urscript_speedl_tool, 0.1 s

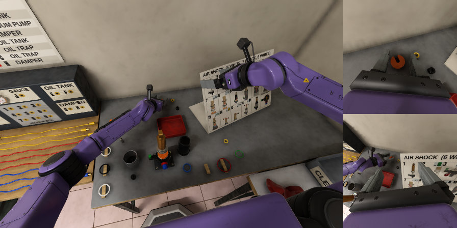R 157 362 440, -48 62 62, 79 0 61, 94. L -60 615 572, 30 50 81, 94 0 -35, 54. Base. Camera 651, 0 80 60, 100 0 0

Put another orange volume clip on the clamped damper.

speedl(in_tool([0.000, 0.000, 0.000, 0.00, 0.00, 0.00]), a=5) # right
rq_move(0) # right
speedl(in_tool([-0.013, -0.002, 0.017, 0.00, 0.00, 0.00]), a=5) # left
rq_move(108) # left
set_base([0.000, 0.000, 0.00])
